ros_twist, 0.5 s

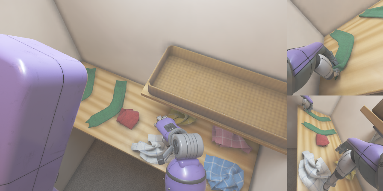R 380 -131 962, 0 0 -100, 65 76 0, 96, tips 15 -12 123, 21 106 124, 4 107 125, -13 107 122. L 367 411 815, 6 1 -100, -98 -18 -7, 9, tips 15 -38 122, 21 -61 124, 4 -63 124, -12 -60 121. Base. Camera 132 -212 1748, 42 26 -87, 44 -90 -5

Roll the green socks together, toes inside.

right_twist: {linear: {x: 0.000, y: 0.000, z: 0.000}, angular: {x: 0.00, y: 0.00, z: 0.00}}
right_gripper: {position: 0.096}
right_thumb: {thumb_x: 0.000, thumb_y: 0.000, thumb_z: 0.000}
right_index: {index_x: 0.000, index_y: 0.000, index_z: 0.000}
right_middle: {middle_x: 0.000, middle_y: 0.000, middle_z: 0.000}
right_ring: {ring_x: 0.000, ring_y: 0.000, ring_z: 0.000}
left_twist: {linear: {x: 0.002, y: 0.000, z: -0.001}, angular: {x: 0.00, y: 0.00, z: 0.00}}
left_gripper: {position: 0.000}
left_thumb: {thumb_x: 0.001, thumb_y: -0.010, thumb_z: -0.003}
left_index: {index_x: 0.000, index_y: 0.012, index_z: -0.001}
left_middle: {middle_x: 0.000, middle_y: 0.009, middle_z: 0.000}
left_ring: {ring_x: 0.000, ring_y: 0.008, ring_z: 0.000}
cmd_vel: {linear: {x: 0.000, y: 0.000}, angular: {z: 0.000}}
